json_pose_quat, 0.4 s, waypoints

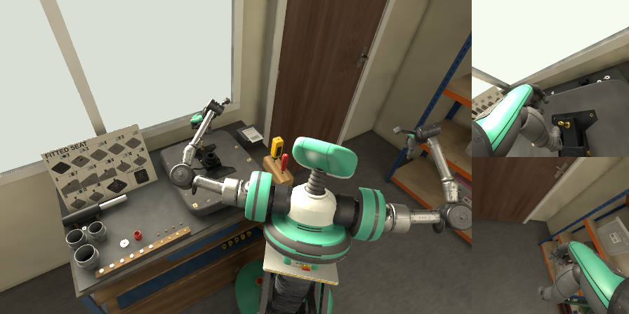R 491 -430 1015, -2 -14 -99, 99 -14 0, 62, tips 15 9 124, 21 85 126, 4 86 125, -12 86 122, -28 87 110. L 459 532 985, -1 0 -100, -46 -89 1, 34, tips 16 -13 113, 16 -80 112, 6 -44 75, -10 -40 66, -21 -39 60. Base. Camera -605 170 1914, 70 13 -71, 20 -98 2
{"right": {"position": [0.491, -0.430, 1.015], "rotation": [0.046, 0.753, 0.654, -0.056], "gripper": 0.062, "thumb": [0.015, 0.009, 0.124], "index": [0.021, 0.085, 0.126], "middle": [0.004, 0.086, 0.125], "ring": [-0.012, 0.086, 0.122], "little": [-0.028, 0.087, 0.110]}, "left": {"position": [0.459, 0.532, 0.985], "rotation": [0.003, 0.972, -0.237, -0.004], "gripper": 0.034, "thumb": [0.016, -0.013, 0.113], "index": [0.016, -0.080, 0.112], "middle": [0.006, -0.044, 0.075], "ring": [-0.010, -0.040, 0.066], "little": [-0.021, -0.039, 0.060]}, "base": [0.000, 0.000, 0.000]}

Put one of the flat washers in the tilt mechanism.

{"right": {"position": [0.491, -0.431, 1.015], "rotation": [0.046, 0.752, 0.655, -0.055], "thumb": [0.015, 0.008, 0.124], "little": [-0.028, 0.090, 0.109]}, "left": {"position": [0.485, 0.553, 0.985], "rotation": [0.004, 0.994, -0.110, -0.005], "gripper": 0.017, "thumb": [0.017, -0.023, 0.106], "index": [0.017, -0.069, 0.108], "middle": [0.006, -0.044, 0.074], "ring": [-0.010, -0.040, 0.067], "little": [-0.022, -0.040, 0.060]}}
